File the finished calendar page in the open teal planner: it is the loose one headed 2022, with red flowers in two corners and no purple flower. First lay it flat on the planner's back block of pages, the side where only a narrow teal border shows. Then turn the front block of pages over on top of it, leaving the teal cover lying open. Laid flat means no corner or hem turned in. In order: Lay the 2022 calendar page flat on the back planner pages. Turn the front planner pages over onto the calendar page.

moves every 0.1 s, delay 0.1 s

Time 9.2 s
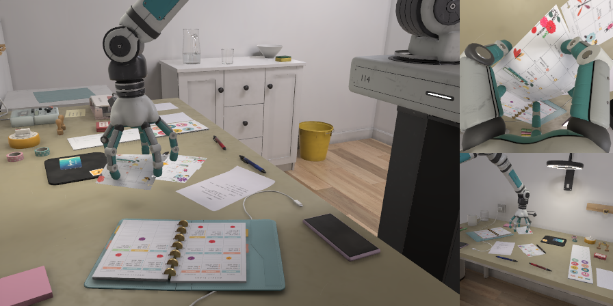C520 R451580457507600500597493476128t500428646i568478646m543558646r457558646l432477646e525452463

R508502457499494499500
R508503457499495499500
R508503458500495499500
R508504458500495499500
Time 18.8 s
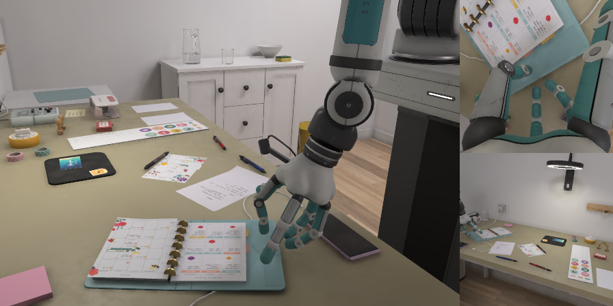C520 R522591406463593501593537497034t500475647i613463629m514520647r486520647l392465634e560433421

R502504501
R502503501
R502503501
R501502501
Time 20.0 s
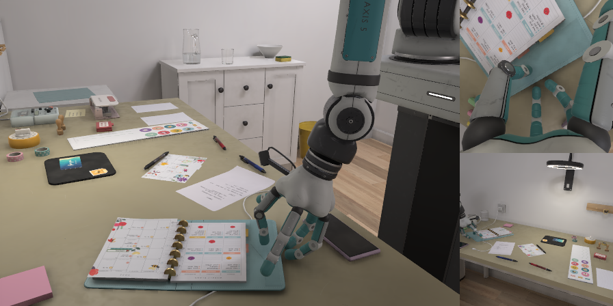C520 R522596406463593501593537497034t500475647i613463629m514520647r486520647l392465634e557437418

R495500501
R497499501
hold
hold
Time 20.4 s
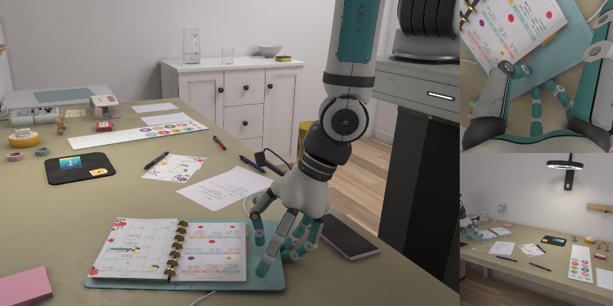C520 R520597406463593501593537497034t500475647i613463629m514521647r486521647l392465634e556438418

hold
R500499501500499502500r500499500
R499499501500500503500
R500498501501500505500
R500497501501500508500m501499500
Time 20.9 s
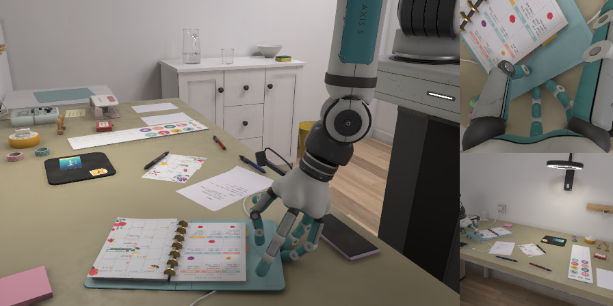C520 R520597406461592501592539497035t500475647i613463629m514521647r485521647l392465634e556438418

R501495501500500509500
R501493501500500509500
R500491501500500509500
R500490501500500509500r499498499
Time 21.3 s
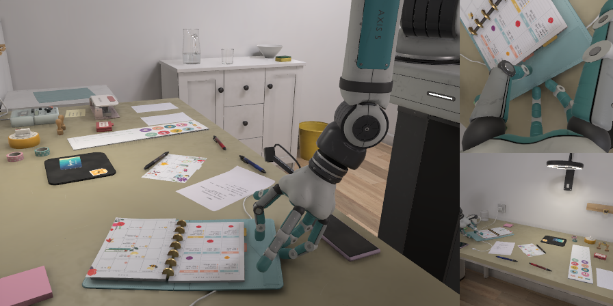C520 R520595406450586502586550498035t500475647i613463629m515521647r486521647l392465634e559439414

R500488502500500509500
R499486502500500510500
R497484501500500510500
R497484501500500509500
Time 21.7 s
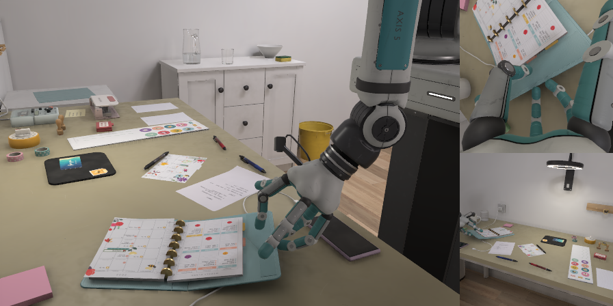C520 R519589406438578502578562498035t500475647i613463629m515520647r485520647l392465634e563439412

R495483501500500508500m499500500
R493482501500500507500r501499500
R492482501500500506500
R491482502500500505500
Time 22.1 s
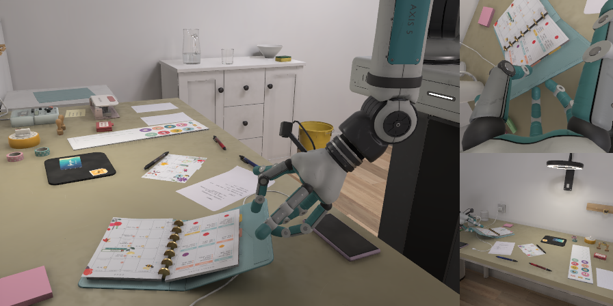C520 R516582406429570502570571498034t500475647i613463629m515520647r484520647l392465634e566436412

R489482502
R487484502r501499499
R486485501
R485485501
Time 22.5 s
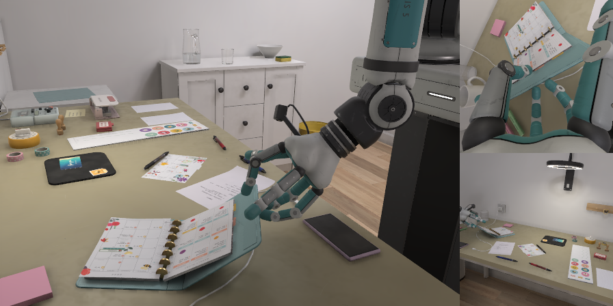C520 R512574406426567502567574498034t500475647i613463629m514520647r485520647l392465634e567431418

R485486502r501498499
R484487502m500499500
R484490502
R484493501l496499496
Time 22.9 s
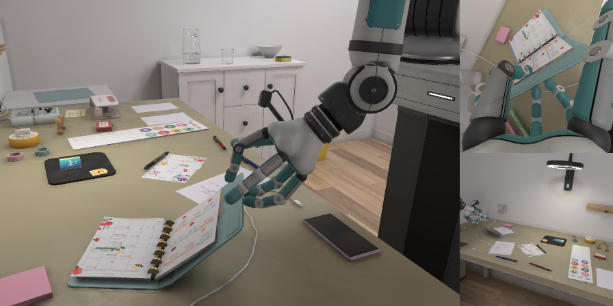C520 R504568406426567502567574498034t500475647i613463629m514521647r485521646l392465634e566427425

R485496501500500498500
R486498502500500494500m501499499l497499498
R488499502500500491500
R490500501500500489500l496499496
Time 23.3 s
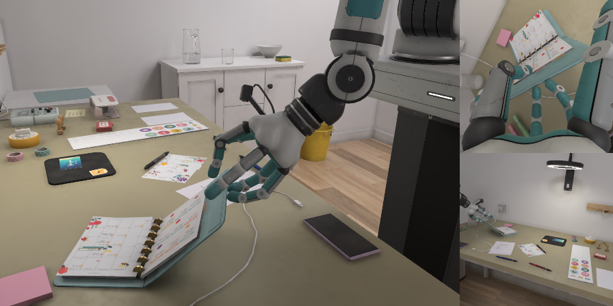C520 R498567407429570502570571498034t500475647i613463629m515521647r486521646l392465634e564426428

R495500501499500492500l496499496
Rr500499500l497499497
R501499501500500500500r499501501
Rm499500501
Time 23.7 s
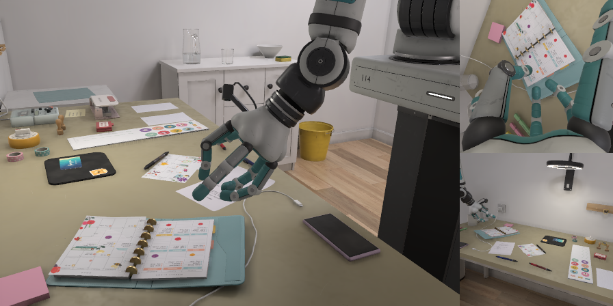C520 R495568407437578501578563498033t500475647i613463629m515520646r486519646l388464630e564425432

hold
Rm499500500
R499500501t500499500m500501500r499502500
R493500500500500497500t500495500m503504500r497504500
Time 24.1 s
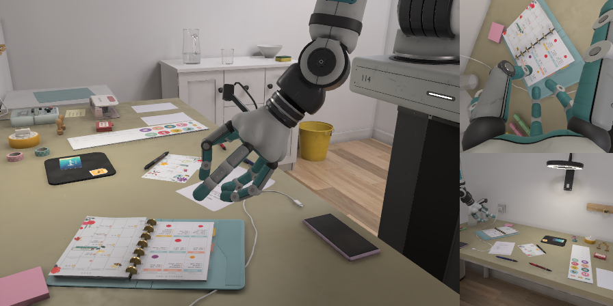C520 R495568407437578502578563498034t500475647i613463629m515520647r485520647l387463629e564425432

R487500499500500494500t500492500m505507500r495507500
R481502499500500491500t500489500m507509500r494509500
R478503499499500490500t500491500m506508500r495508500
R479503498499500491500
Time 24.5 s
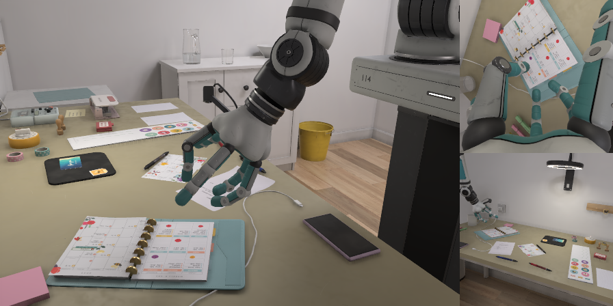C520 R489569406445584502584555498051t500466647i613463629m520527647r480527647l387463629e561425433

R481503498500500491500
R483503498500500492500r499501500
R484504499499500492500
R484505499499500492500
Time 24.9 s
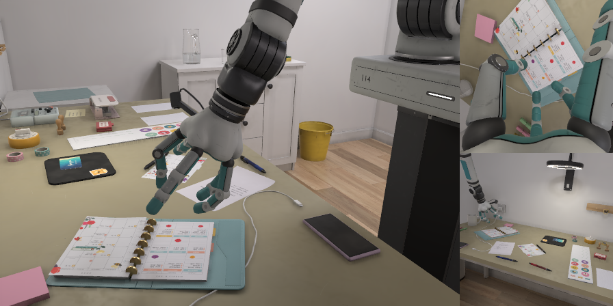C520 R480571404457590502590543498060t500462647i613463629m523531647r478531647l387463629e555429435

R483506499500500492500
R482508499500500491500
R482511498499500490500
R482514498499500490500
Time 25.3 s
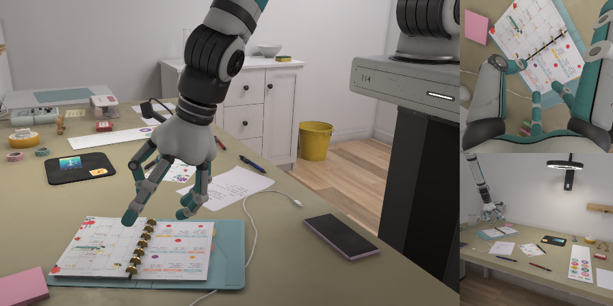C520 R473575403469595501595531497060t500462647i613463629m523531647r478531647l387463629e548434435

R484517498499500490500
R487519498499500489500
R490520499499500489500
R494522500499499490500
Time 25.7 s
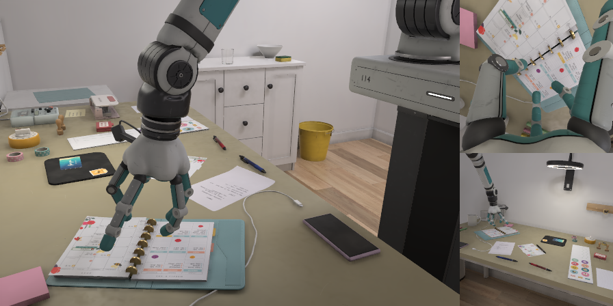C520 R466583402486599500599514497060t500462647i613463629m523531647r478531647l387463629e538444433

R497521501499499491500
R499516501500500493500
R501510500500500495500
hold
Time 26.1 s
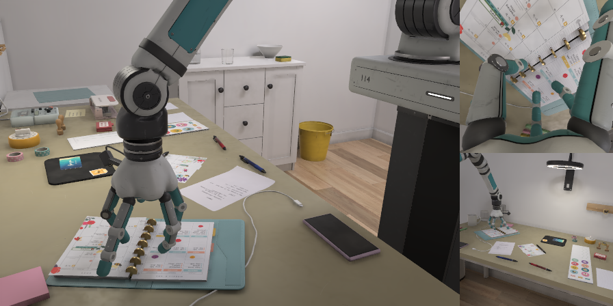C520 R465592402499600500600501497060t500462647i613463629m523531647r478531647l387463629e531455433

R500500501
hold
hold
R501504501
R502508501
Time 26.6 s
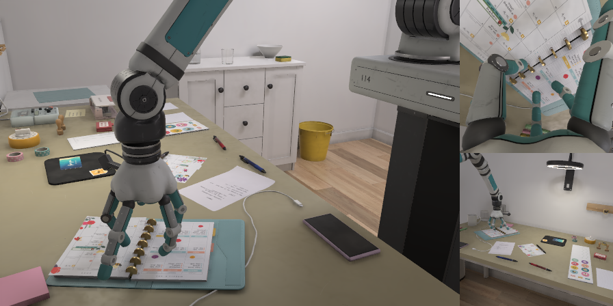C520 R465592402500600500600500497060t500462647i613463629m523531647r478531647l387463629e530457432

R502507501
R503503501
R505501501
R506500501
